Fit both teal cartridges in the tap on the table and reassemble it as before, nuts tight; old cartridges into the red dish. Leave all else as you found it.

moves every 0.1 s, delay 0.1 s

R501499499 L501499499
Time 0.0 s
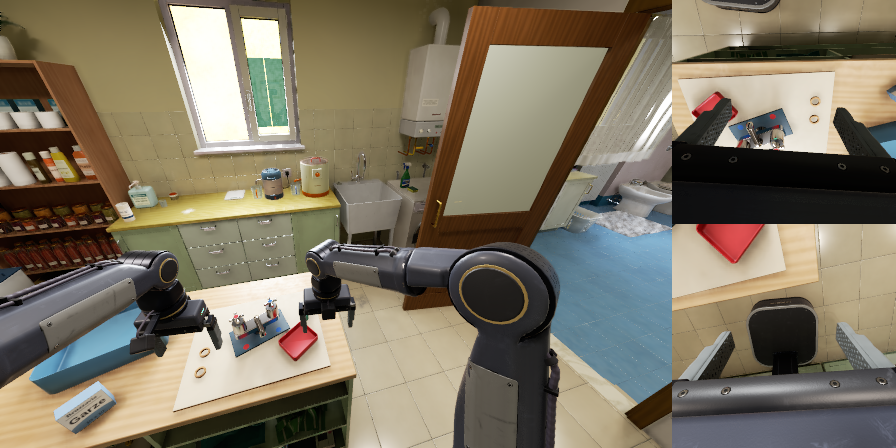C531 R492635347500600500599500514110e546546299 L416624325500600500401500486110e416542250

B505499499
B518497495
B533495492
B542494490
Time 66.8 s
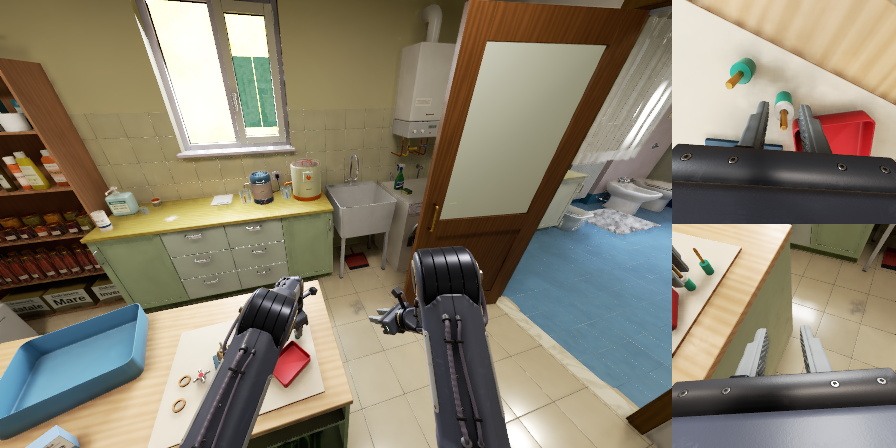C531 R532671384449564557574500567034e542564320 L461694383499600500561500421033e466590319

R498499498 L500497499
R487499495 L499487499
R474498491 L499473499
R461498488 L500460499
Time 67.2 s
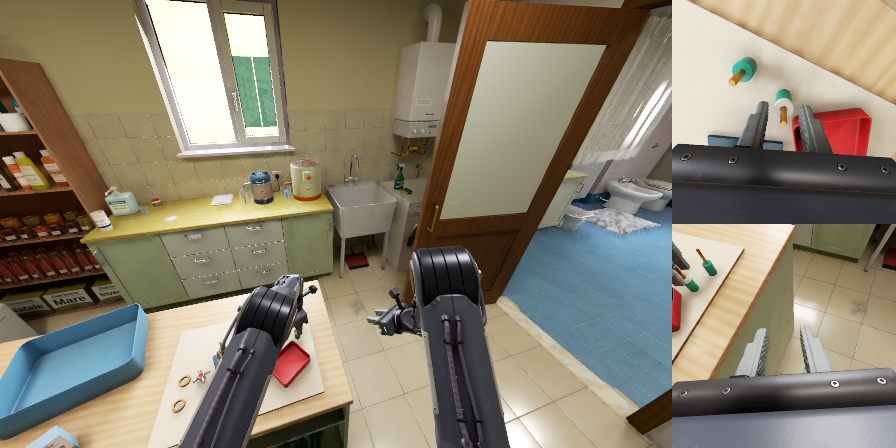C531 R529671383449564557574500567034e541563320 L461690383499600500561500421033e466588319

R453498485 L499452498500500500491
R449498483e469495489 L491451495
R450498483e466496488 L481457491500501500500
R450499484e466498487 L468472486500503499500
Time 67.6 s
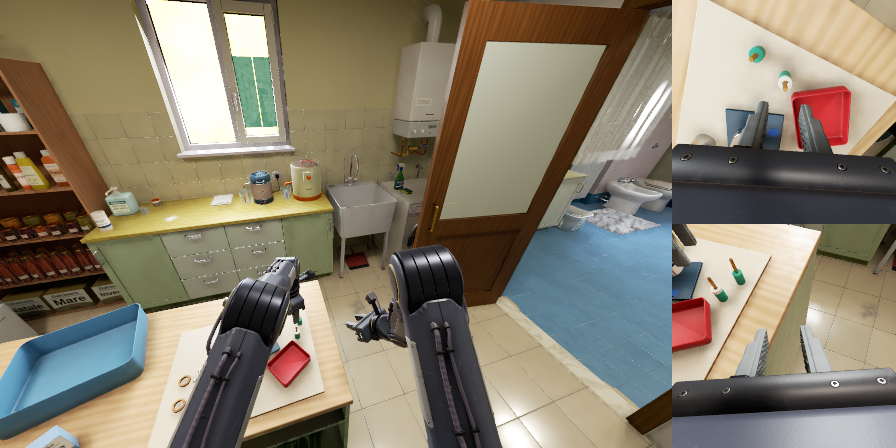C531 R509671377449564557575500567034e532561316 L458671382499600500561500421033e465577313

R450498485e467499486 L457487482500504500500
R449499484e465500484 L451495480500504500500
R450498484e465500482 L452496479500504500500
R449498484e465502479 L451497479500504500500
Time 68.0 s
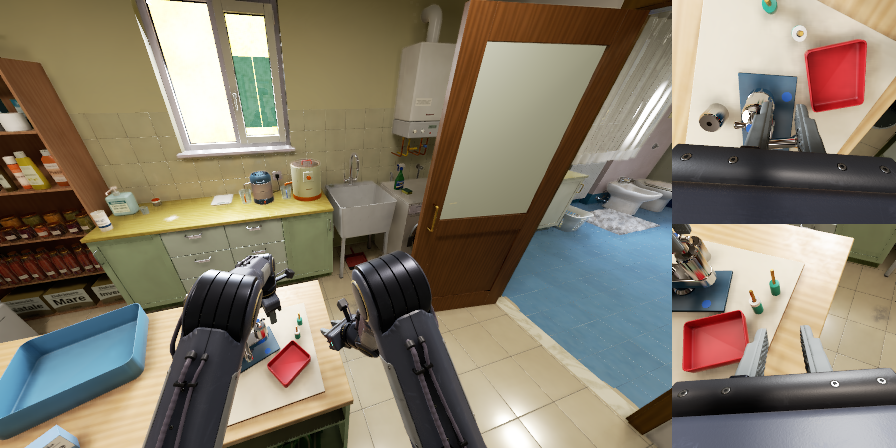C531 R488670371449564557575500567034e517560309 L441665375500600500557500418024e457568309

R449498484e466503477 L452497479500504500500
R450499484e467504476 L453497479500504500500
R449498484e468505475 L452496479500505501500
R451498484e470507475 L453498480500505501500
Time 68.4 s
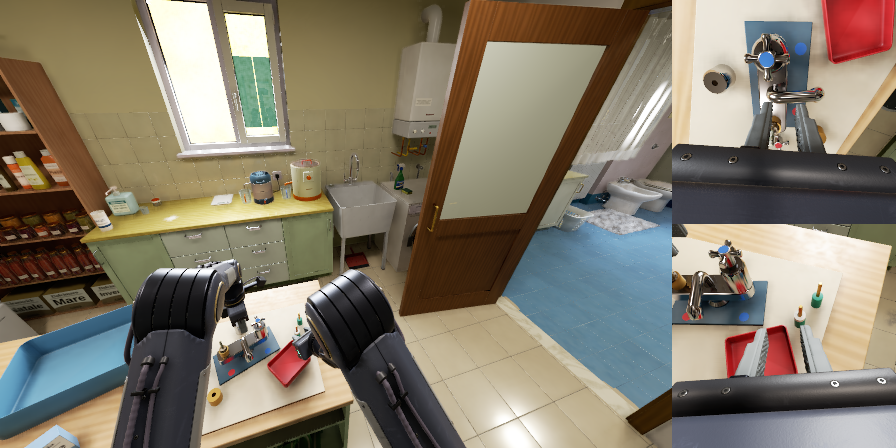C531 R466670364449564557575500567034e502561299 L420664366500600501551500414024e445562305

R452498484e472508474 L458501482499504500500
R451498485e473510474 L472509488
R451499486 L489515494
R452503491 L498512498
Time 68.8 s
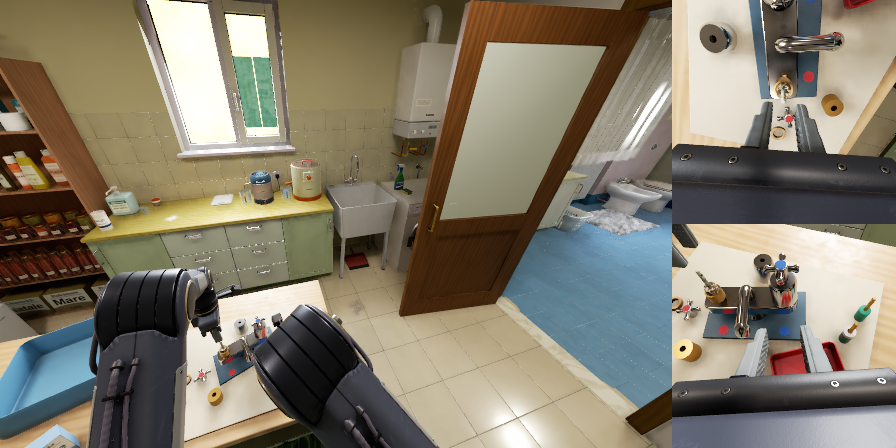C531 R444670358449564557574500567034e490564288 L405667360501600500547500412024e435562304

R454507497
R467510504
R479510508
R491506507
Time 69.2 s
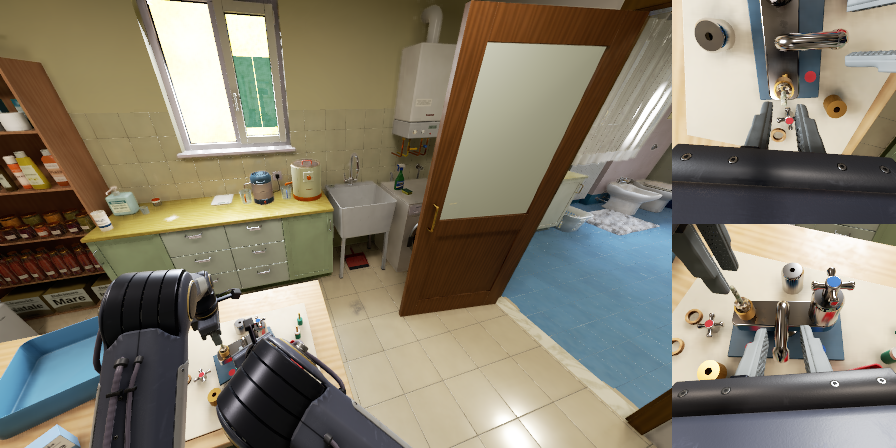C531 R427673358449564557575500567034e481572282 L404669360500600500547500412024e435563305

hold
R501499499
hold
hold
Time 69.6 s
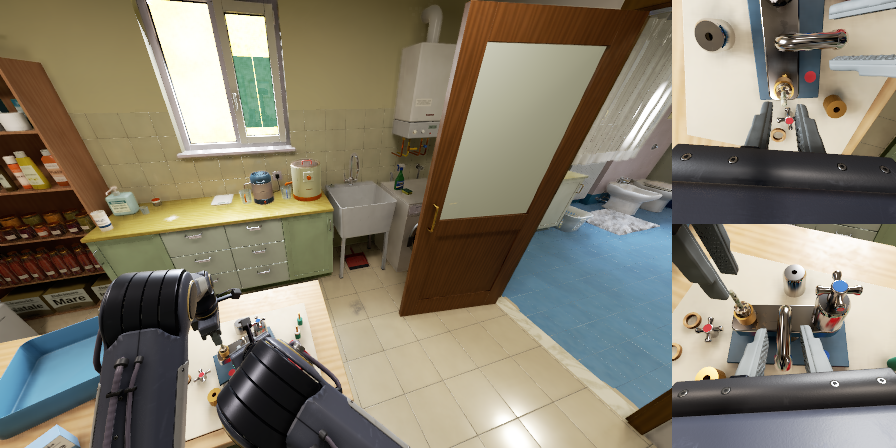C531 R425674359449564557575500567034e480575284 L404669360500600500547500412024e435563305

hold
R502499500 L502499499
R503499500 L503499499
hold
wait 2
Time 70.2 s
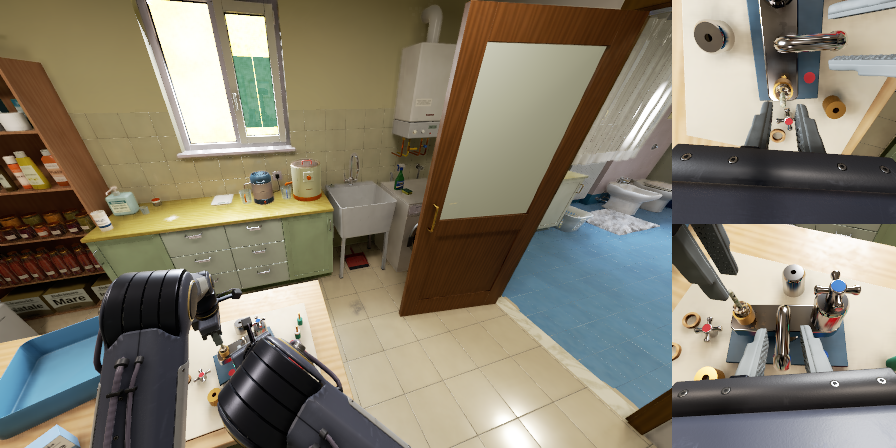C531 R426674359449564557574500567034e480575284 L405669360500600500547500412024e435563305

R495508505
R489517512 L501500500
R486522516 L500504500
R486522516 L500509500
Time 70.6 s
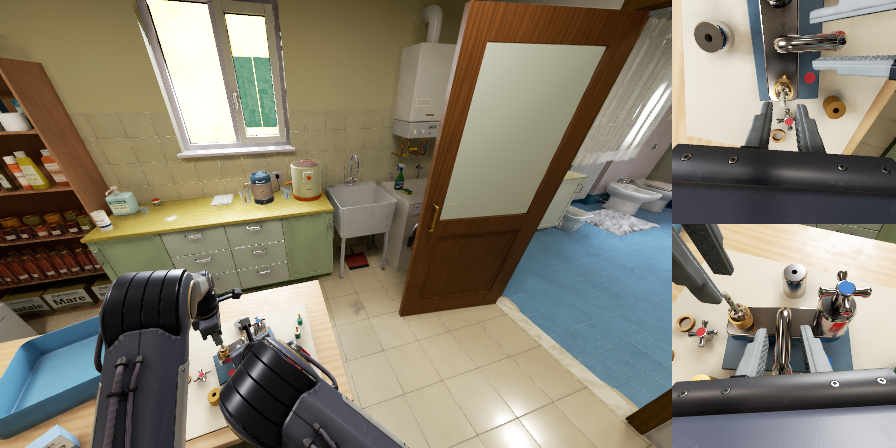C531 R422679363449564557575500567034e478579286 L405669360500600500547500412024e435563305

R488517513 L501517499
R491512510 L501523499
R496511505 L501520499
R500513500 L502512499501500500476
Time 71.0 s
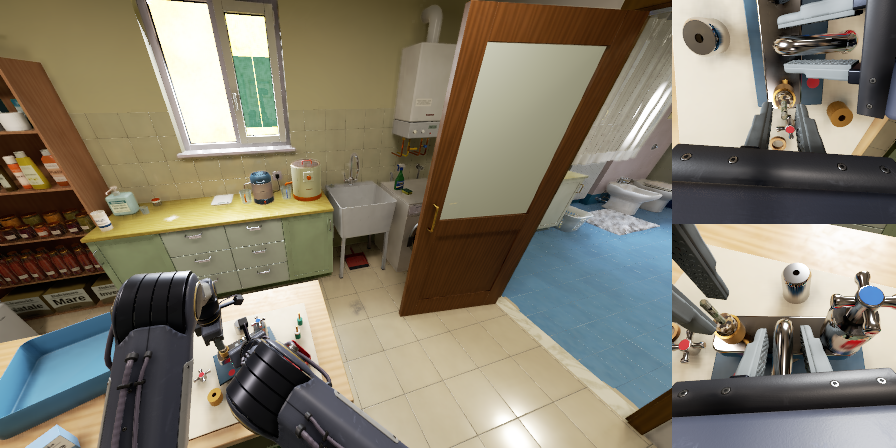C531 R417687368449564557575500567034e475588292 L404678360500600499547499412024e434567308

R503516498 L501505499
R505521497 L500503500
R506522497
hold
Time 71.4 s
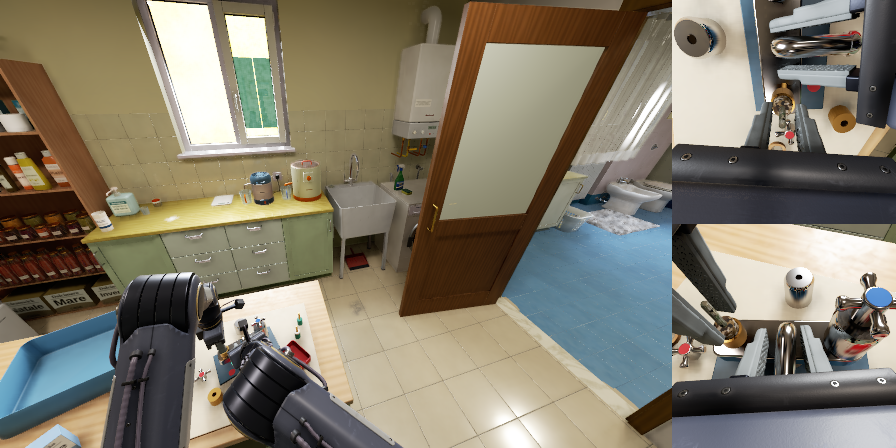C531 R416687369446560559574500567034e473592292 L404680361500600500547500412017e433569310

hold
R507523496
hold
hold
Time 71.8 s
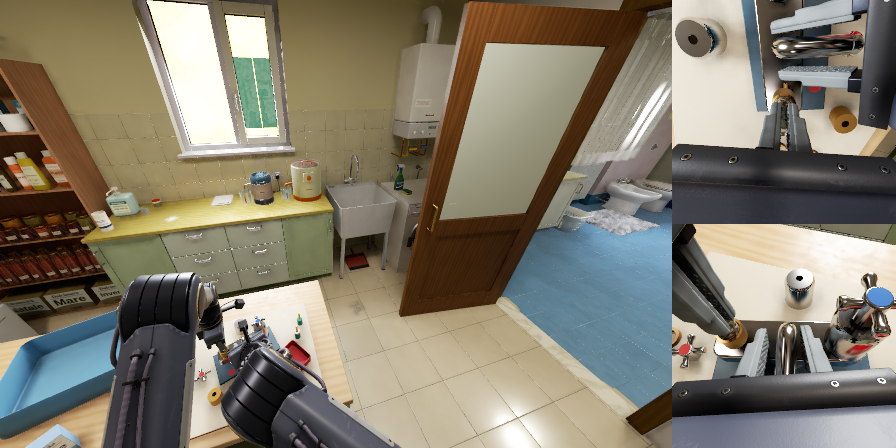C531 R415687369446560559574500567034e473592291 L404680361500600501547501412006e433569310

hold
L501494499
L501489499
L501484499
L501479499
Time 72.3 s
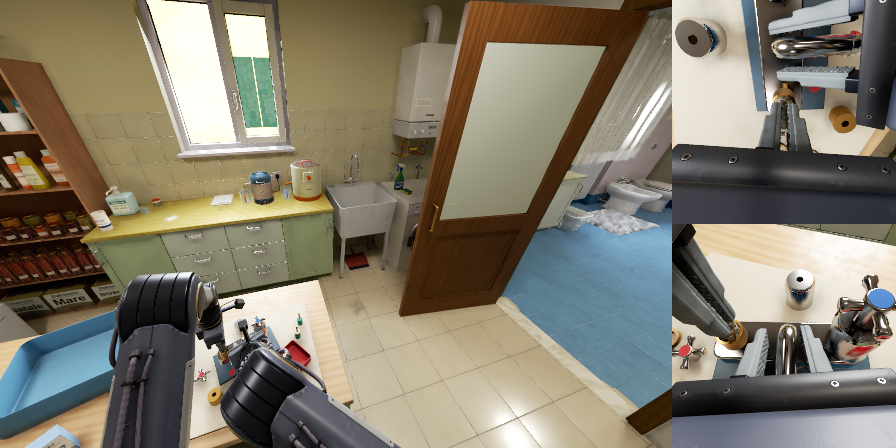C531 R416687369446560559574500567034e473592291 L405680360500600501547500412006e434568309

L501477500
L501477500
L501470500
R508521497 L500477500
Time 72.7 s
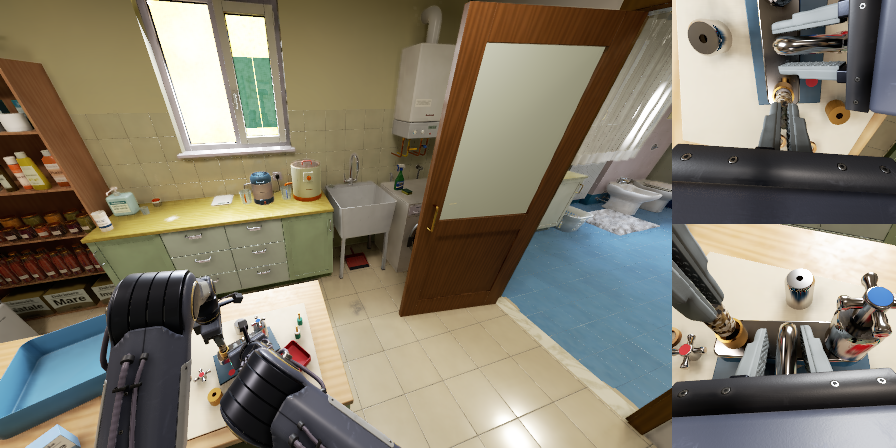C531 R416687369446560559574500567034e473592291 L404672360500600501547501412006e434565307

R508515497 L499492500
R507507498 L500496500
R506498498 L501490500
R505489497 L501485500
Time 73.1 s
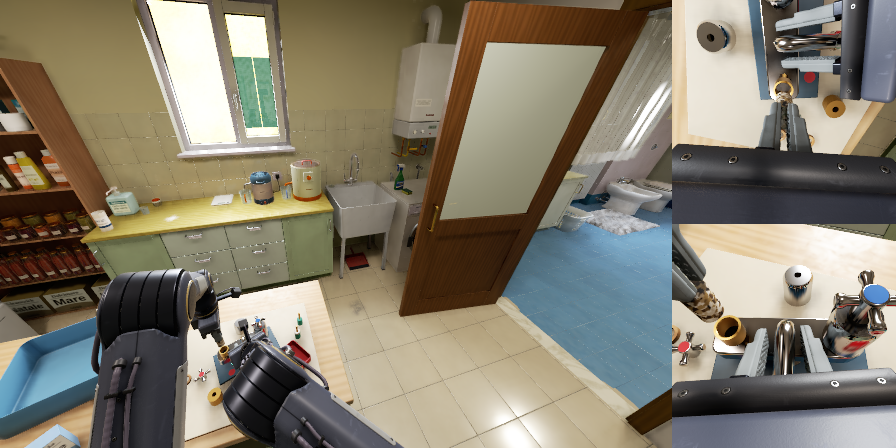C531 R417687369448562558574500567034e474590291 L404667360500600500547500412006e435562304

R508480490 L501485498
R515475482 L501486498
R523471474 L501486498
R530469472 L502486499
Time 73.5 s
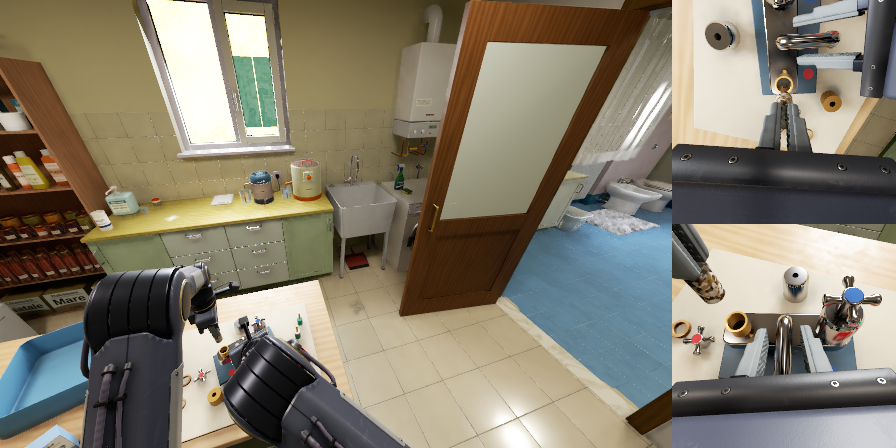C531 R422679363449564557574500567034e477582289 L405661360500600500547500412006e435560301

R538475480e519467487 L502486499
R547483491e522473500 L503487500
R553492503e525479514 L508491500
R553498511e526486525 L517496498
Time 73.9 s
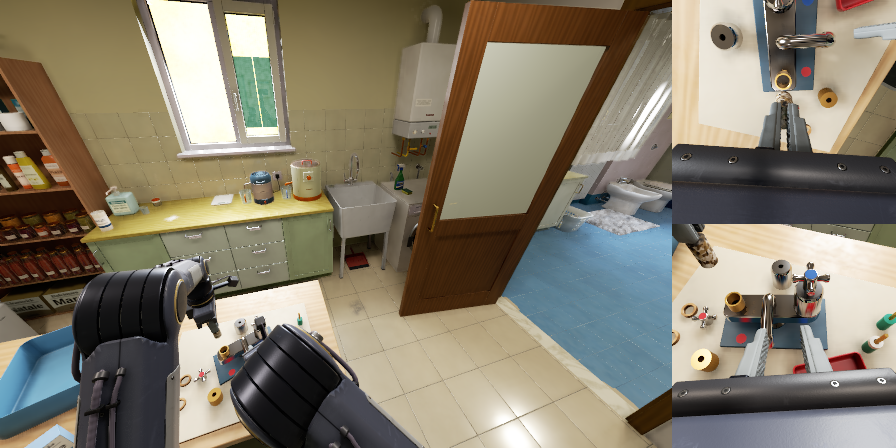C531 R439669357449564557574500567034e485567283 L405656360500600501547500412006e436557299

R554501514e527490529 L530502496
R554501515e529491530 L541507496
R553501515e531493530 L549511495
R552501515e533495529 L551512495
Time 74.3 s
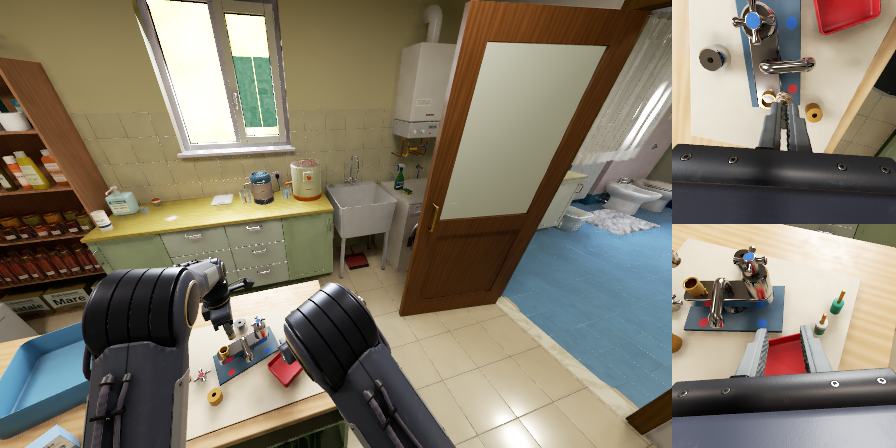C531 R462670363449564557574500567034e497562294 L419658359500600500547500412006e441555298

R552501514e534496526 L552511495
R553500515e536497525 L553512494
R552500515e536498523 L552512494
R552501515e537500522 L552512495
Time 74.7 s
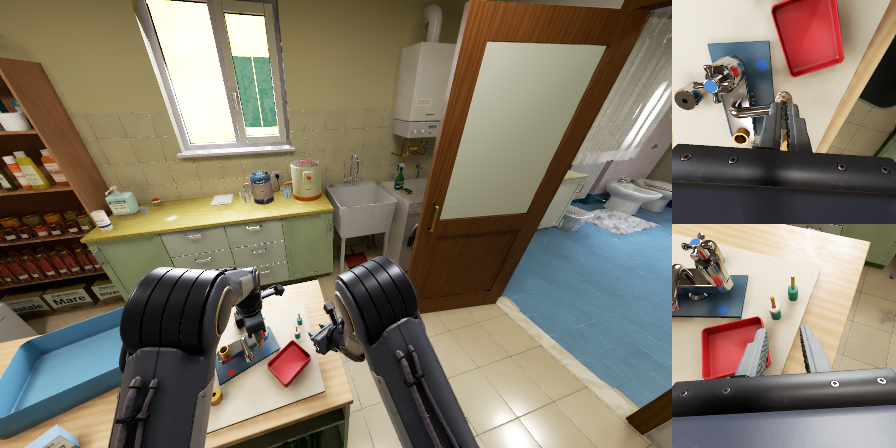C531 R484670370449564557574500567034e511560305 L441663357500600500547500412006e452555297

R552501514e537501520 L551513495
R553501515e536502517 L547515495
R551500515e534504514 L530518496
R551501514e533505513 L513519498
